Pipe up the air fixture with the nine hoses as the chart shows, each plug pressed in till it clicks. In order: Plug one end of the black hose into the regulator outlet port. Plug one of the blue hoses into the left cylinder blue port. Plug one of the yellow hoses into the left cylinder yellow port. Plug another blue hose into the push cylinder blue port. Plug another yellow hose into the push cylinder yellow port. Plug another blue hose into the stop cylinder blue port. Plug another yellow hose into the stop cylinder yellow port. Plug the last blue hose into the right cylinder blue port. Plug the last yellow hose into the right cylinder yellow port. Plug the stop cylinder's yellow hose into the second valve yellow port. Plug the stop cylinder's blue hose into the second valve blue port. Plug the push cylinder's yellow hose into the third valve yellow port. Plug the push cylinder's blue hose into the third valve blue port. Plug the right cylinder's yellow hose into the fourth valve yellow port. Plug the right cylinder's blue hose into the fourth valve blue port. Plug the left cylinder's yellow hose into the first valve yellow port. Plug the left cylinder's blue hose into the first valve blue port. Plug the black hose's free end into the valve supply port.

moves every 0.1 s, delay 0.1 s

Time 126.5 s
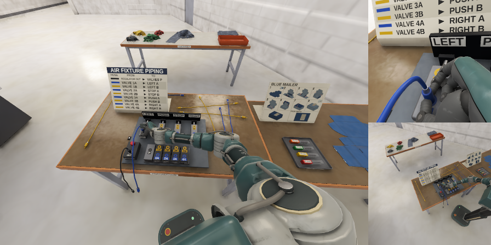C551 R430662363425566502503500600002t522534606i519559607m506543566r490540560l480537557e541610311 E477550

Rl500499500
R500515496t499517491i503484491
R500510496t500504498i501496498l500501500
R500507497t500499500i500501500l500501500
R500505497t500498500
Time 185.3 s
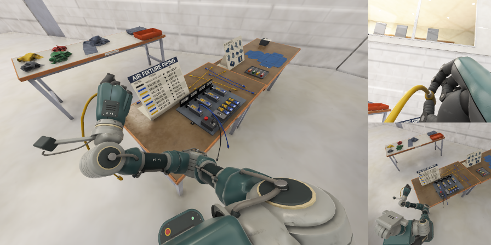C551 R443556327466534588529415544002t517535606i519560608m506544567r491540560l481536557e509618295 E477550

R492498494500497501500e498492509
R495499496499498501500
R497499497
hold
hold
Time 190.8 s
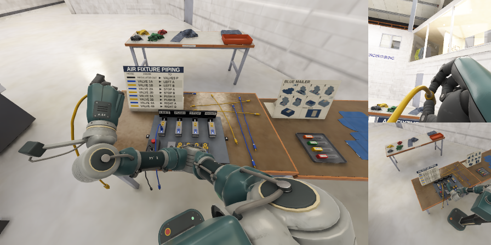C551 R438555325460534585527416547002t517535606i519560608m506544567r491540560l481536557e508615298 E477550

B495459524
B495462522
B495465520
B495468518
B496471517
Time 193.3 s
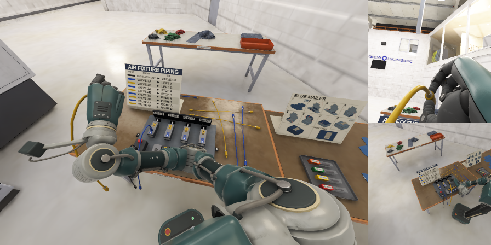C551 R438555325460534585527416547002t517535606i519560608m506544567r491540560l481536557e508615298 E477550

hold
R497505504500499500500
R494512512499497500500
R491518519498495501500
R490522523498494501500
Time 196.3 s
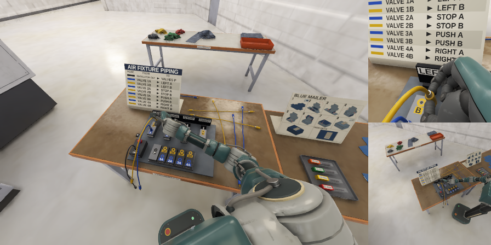C551 R455645370433571519521494598001t516535606i519560608m506544567r491540560l481536557e555620296 E477550

R510509505497499501500
R506506503498500500500
R503504501
R501501499499500500500
R500500499e502496504
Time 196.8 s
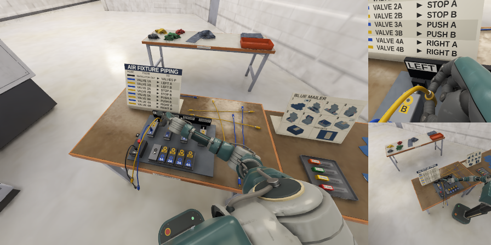C551 R460650373432572514520499598002t516535606i519560608m506544567r491540560l481536557e558618297 E477550

hold
hold
hold
hold
hold
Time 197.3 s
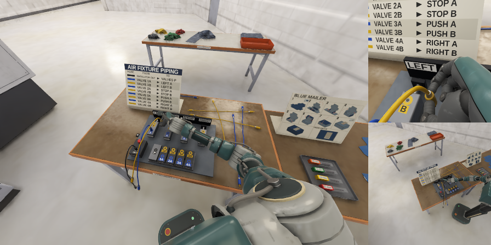C551 R460650373432572514520500598002t516535606i519560608m506544567r491540560l481536557e559618298 E477550

hold
R483502505499500503500
R467505511497500505500
R464506511497500505500
R473505508498500504500
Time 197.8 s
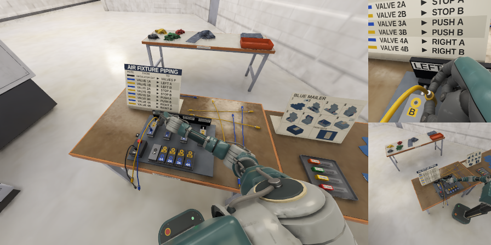C551 R452652376429569512520503598002t516535606i519560608m506544567r491540560l481536557e551618299 E477550

R487503503
hold
hold
R499499499
hold
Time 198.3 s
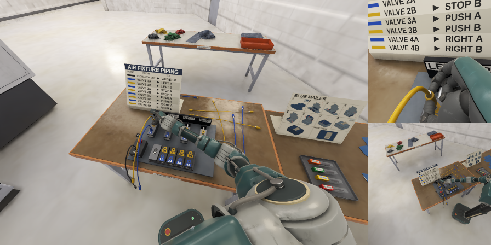C551 R446653378427567511520505598002t516535606i519560608m506544567r491540560l481536557e545619300 E477550

hold
hold
R500501498
R500503498
R499505499
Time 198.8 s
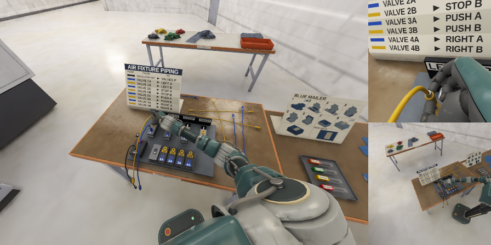C551 R446653378427567511520505598002t516535606i519560608m506544567r491540560l481536557e545619300 E477550

R499506499
R499506499
R500506499
R500506499
R500506499
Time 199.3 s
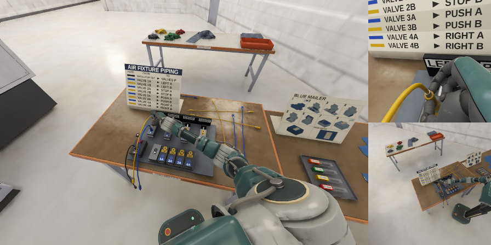C551 R445656379426567511520505598002t516535606i519560608m506544567r491540560l481536557e544619300 E477550

R500506498
R500505498
R500504498
R500505498
R500506498
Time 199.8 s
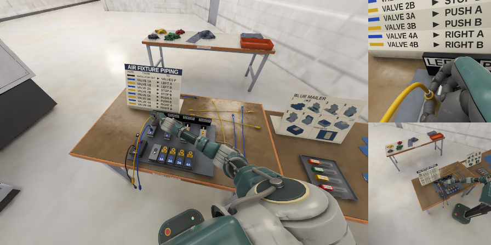C551 R445657379426567511520505598002t517535606i519560608m506544567r491540560l481536557e543620300 E477550

hold
hold
hold
R500507498500500500500
R501510498501500501500
R501513497501500501500
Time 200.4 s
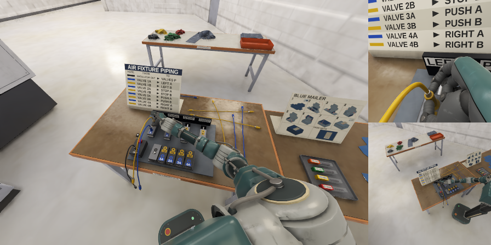C551 R445657379426566512519505598002t517535606i519560608m506544567r491540560l481536557e543620300 E477550

R501515497
R501516497
R501518497
R499516498
R500518497
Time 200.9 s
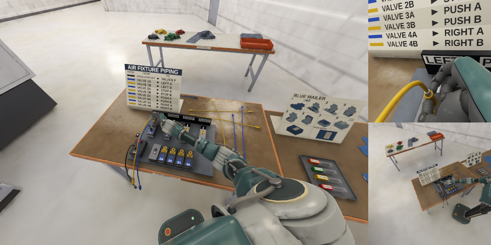C551 R445659379425565513519503598002t519535606i519560607m506544567r491540560l481536557e543621299 E477550

R500519497
R500520497
R500519497
hold
hold
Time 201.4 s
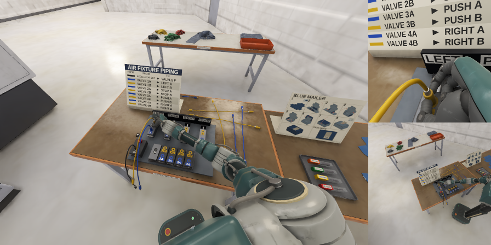C551 R445660380425564513519502598002t521534605i519559606m506544567r491540560l481536557e542622298 E477550

hold
R500512496t499514493i502487493l499500500
R500507497t500501500i500498500l499500500
R500506497t500499500i499500500l501500500
R500505497t499498500i499501500l501500500
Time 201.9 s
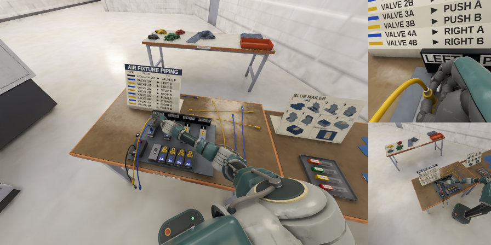C551 R445660379425565513519503598002t521534605i520559606m506544567r491540560l480536557e542621298 E477550

R500500497500500500500t500497501i500502500
R502499497t500497501i500503500
R507497496t499494501i499507500m500500502r500500502l500501501
R514493496t497495501i498508501m500500505r500501503
R523481495500500499500t497497500i499505501m500500506r499501503
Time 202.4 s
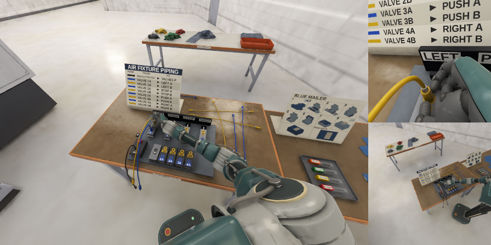C551 R447661378426566512519504598009t521529606i519564606m506544567r491540560l480536557e545622296 E477550

R528469494501500498500i499501501m500500505r499501503l500501500
R529461494501500496500r499500502l500501500e534485507
R527459494500501494500t499499500r500500502l500501500e531481511
R526459494500501491500m500500501l500501501
R528461492501500489500t499500500
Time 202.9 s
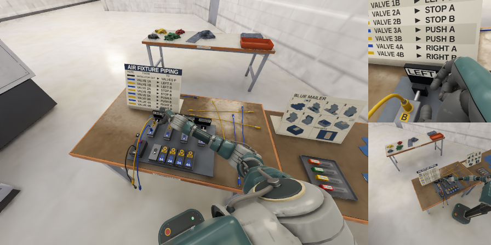C551 R462645376430570514521502598015t518526606i517568608m506544574r490541564l479538558e560616298 E477550

R531462491501500487500r500499501l500501501
R533465489501501485500
R534467488501501485500
R534467487501501484500
R535468487501501484500e521473508
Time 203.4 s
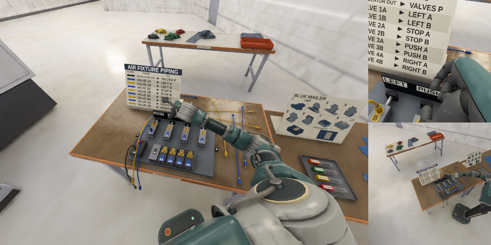C551 R480627371449584516522494597015t517526606i517568608m506544574r490540566l479539559e573606303 E477550

R535468488501501484500e520472508
R535468488501501484500
R534468488501501484500
R534469488501501484500
R534469488501502484500
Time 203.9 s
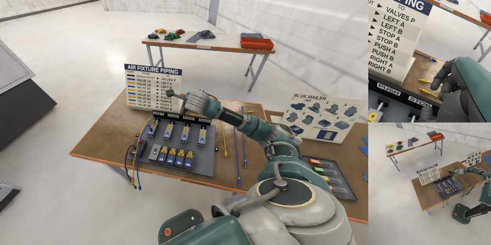C551 R500611365475595520521485597015t517526606i517568608m506544574r490540566l479539559e583592306 E477550

R535468488501502484500
R535468487501501484500
R535468487501501484500
R532471488501501486500
R519481492501501491500
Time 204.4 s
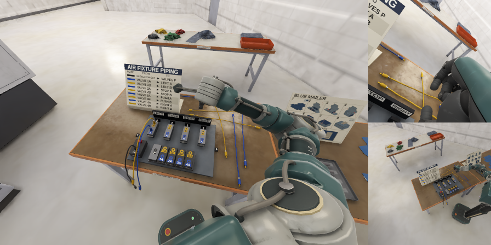C551 R520594359504597523518477596015t517526606i517568608m506544574r490540566l479539559e591580306 E477550

R506493497500501496500
hold
hold
hold
hold
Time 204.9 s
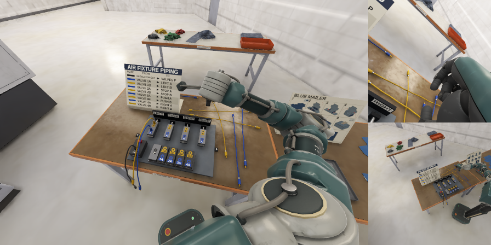C551 R526590358512597523517475595015t517526606i517568608m506544574r490540566l479539559e593577306 E477550

hold
R499499498
R499499498
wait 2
B500502498
B501507491
B502516480
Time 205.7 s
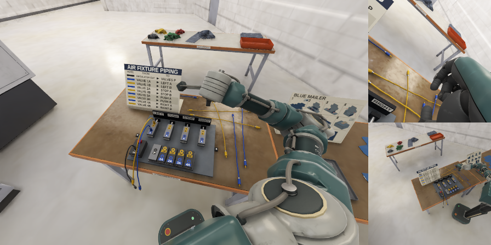C551 R526590358512597523517475595015t517526606i517568608m506544574r490540566l479539559e592577306 E477550

B504525470
B505533460
B506540452
B508546443
B509552436
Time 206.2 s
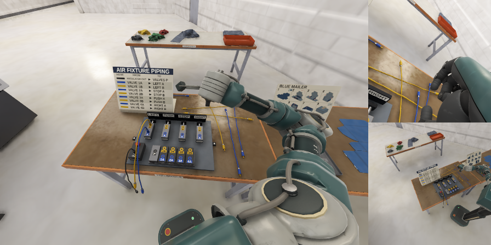C551 R525590358512597523517475595015t517526606i517568608m506544574r490540566l479539559e592577309 E477550

B510556430
B511560426
B513563423
B513564420
B513565419
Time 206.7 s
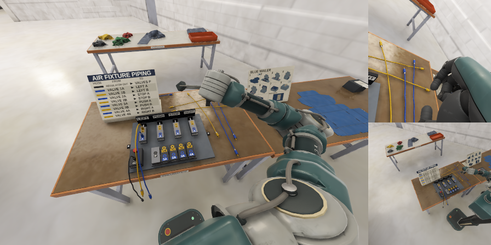C551 R525590358512597523517475595015t517526606i517568608m506544574r490540566l479539559e592577310 E477550

B513564420
B512563422
B511560425
B510557430
B510552436
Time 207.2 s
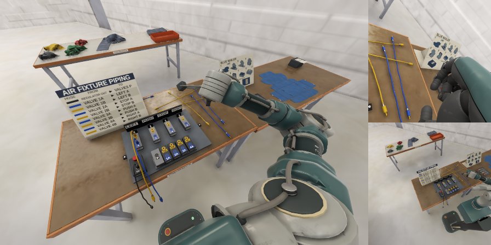C551 R526590358512597523517475595015t517526606i517568608m506544574r490540566l479539559e593577310 E477550

B508547442
B507540450
B505533459
B504526468
B502518478
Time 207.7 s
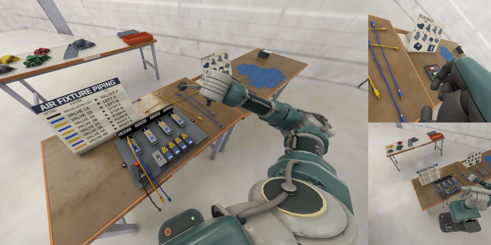C551 R526590358512597523517475595015t517526606i517568608m506544574r490540566l479539559e594577307 E477550

B501509489
hold
hold
hold
hold
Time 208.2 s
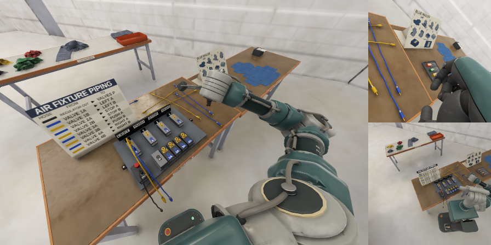C551 R526590358512597523517475595015t517526606i517568608m506544574r490540566l479539559e593576305 E477550

hold
R508512512498504500500
R519526526495508500500
R524532532494509500500
R523532532494509500500
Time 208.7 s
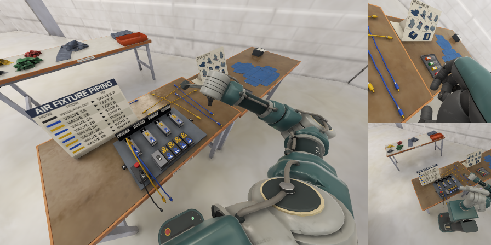C551 R531597365513598517524480595015t517526606i517568608m506544574r490540566l479539559e594578305 E477550

R522531531495509499500
R522531531495509499500
R522531531495509500500
R522532531495509500500
R523533528494508498500
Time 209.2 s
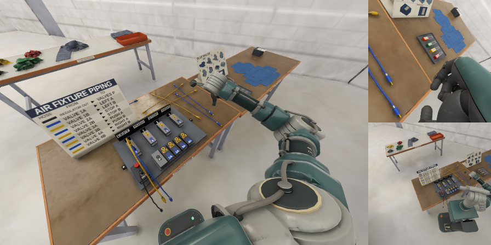C551 R543615382516599503540491591015t517526606i517568608m506544574r490540566l479539559e591582305 E477550

R522536524494508497500
R520540515494507495500e486509507
R518544506493505493500
R516545498493504491500
R514547492492503489500
